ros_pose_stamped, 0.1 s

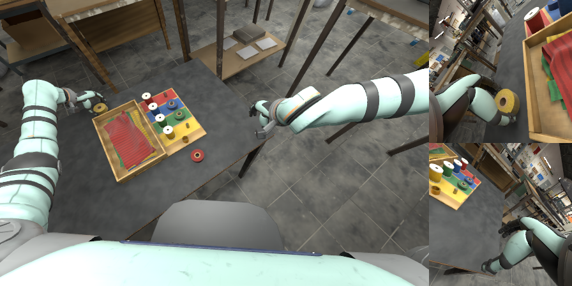R 427 -114 161, 0 0 -100, 95 32 0, 65, tips 13 0 105, 18 78 106, 4 78 106. L 564 544 31, 0 0 -100, -97 26 0, 45, tips 13 -9 104, 18 -68 105, 3 -66 105. Base. Camera 142 5 582, 44 3 -90, 5 -100 -1
right_pose: {position: {x: 0.4272, y: -0.1136, z: 0.1614}, orientation: {x: 0.585, y: 0.811, z: -0.001, w: 0.001}}
right_gripper: {position: 0.0647}
right_thumb: {thumb_x: 0.0127, thumb_y: 0.0005, thumb_z: 0.1045}
right_index: {index_x: 0.0182, index_y: 0.0780, index_z: 0.1056}
right_middle: {middle_x: 0.0038, middle_y: 0.0776, middle_z: 0.1057}
left_pose: {position: {x: 0.5640, y: 0.5438, z: 0.0311}, orientation: {x: -0.609, y: 0.793, z: 0.001, w: 0.000}}
left_gripper: {position: 0.0451}
left_thumb: {thumb_x: 0.0131, thumb_y: -0.0092, thumb_z: 0.1044}
left_index: {index_x: 0.0180, index_y: -0.0676, index_z: 0.1054}
left_middle: {middle_x: 0.0035, middle_y: -0.0664, middle_z: 0.1055}
base: {forward: 0.0000, left: 0.0000, turn_left: 0.000}

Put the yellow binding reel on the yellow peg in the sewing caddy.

right_pose: {position: {x: 0.4271, y: -0.1138, z: 0.1614}, orientation: {x: 0.585, y: 0.811, z: -0.001, w: 0.001}}
right_gripper: {position: 0.0650}
right_thumb: {thumb_x: 0.0125, thumb_y: 0.0000, thumb_z: 0.1045}
right_index: {index_x: 0.0181, index_y: 0.0775, index_z: 0.1055}
right_middle: {middle_x: 0.0038, middle_y: 0.0777, middle_z: 0.1057}
left_pose: {position: {x: 0.5641, y: 0.5437, z: 0.0589}, orientation: {x: -0.609, y: 0.793, z: 0.000, w: 0.000}}
left_gripper: {position: 0.0304}
left_thumb: {thumb_x: 0.0139, thumb_y: -0.0270, thumb_z: 0.1016}
left_index: {index_x: 0.0169, index_y: -0.0560, index_z: 0.1033}
left_middle: {middle_x: 0.0032, middle_y: -0.0589, middle_z: 0.1034}
base: {forward: 0.0001, left: -0.0001, turn_left: 0.000}
